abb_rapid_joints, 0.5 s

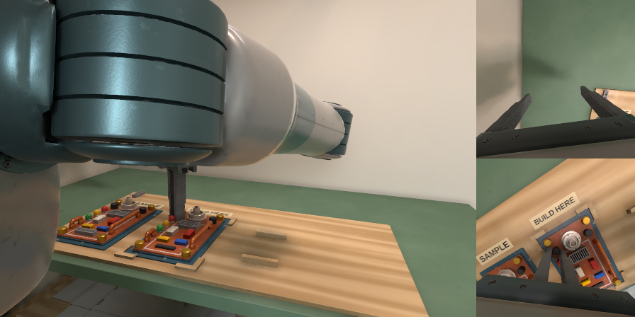R joints 79 27 -82 105 -99 95 125, 573 -89 33, 0 0 -100, -74 -67 0, 20. L joints 93 23 -89 47 -90 93 -152, 804 276 112, 0 0 -100, 8 -100 0, 128. Torso joints 662. Base. Camera -135 -332 328, 97 13 -20, 14 -99 3
T_ROB_R: MoveAbsJ [79.3,27.5,-82.0,105.3,-98.7,95.4,124.8], vmax, fine, tool0;
T_ROB_R: g_MoveTo 20.3;
T_ROB_L: MoveAbsJ [92.8,23.3,-89.4,46.6,-89.5,92.6,-151.9], vmax, fine, tool0;
T_ROB_L: g_MoveTo 128.0;
Set_torso [661.8];
Set_base [0.0,0.0,0.0];

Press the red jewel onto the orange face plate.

T_ROB_R: MoveAbsJ [80.4,27.4,-81.3,105.5,-97.5,96.4,125.1], vmax, fine, tool0;
Set_base [0.0,0.1,0.0];
